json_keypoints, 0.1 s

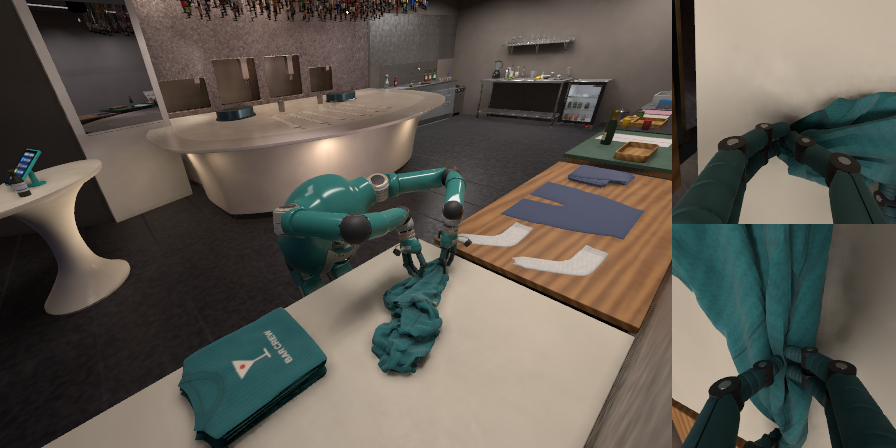R 439 102 43, 41 -1 -91, -91 -1 -41, 0, tips 0 -8 146, 12 8 147, -12 8 147. L 464 247 36, 0 1 -100, 15 -99 -1, 0, tips 0 9 145, 12 -2 146, -12 -6 147. Base. Camera 994 -688 788, -70 52 -48, 62 78 -6
{"right": {"points": [390.0, 103.1, 152.3, 448.0, 102.5, 46.7, 429.7, 102.4, 38.6], "thumb": [0.0, -8.3, 145.7], "index": [11.5, 8.1, 146.8], "middle": [-11.5, 8.2, 146.9]}, "left": {"points": [464.1, 246.2, 156.2, 465.2, 237.2, 36.1, 462.2, 257.0, 36.3], "thumb": [0.0, 8.6, 145.0], "index": [11.5, -2.0, 145.6], "middle": [-11.5, -6.4, 147.3]}, "base": [0.0, 0.0, 0.000]}

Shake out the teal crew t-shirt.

{"right": {"points": [391.6, 103.2, 151.3, 449.6, 102.6, 45.7, 431.3, 102.5, 37.6], "thumb": [0.0, -2.8, 145.7], "index": [11.5, 2.6, 146.8], "middle": [-11.5, 2.7, 146.9]}, "left": {"points": [464.1, 246.3, 156.2, 465.1, 237.3, 36.1, 462.2, 257.1, 36.3], "thumb": [0.0, -18.0, 128.8], "index": [11.5, 15.9, 134.6], "middle": [-11.5, 16.9, 134.7]}, "base": [-0.1, 0.0, 0.000]}
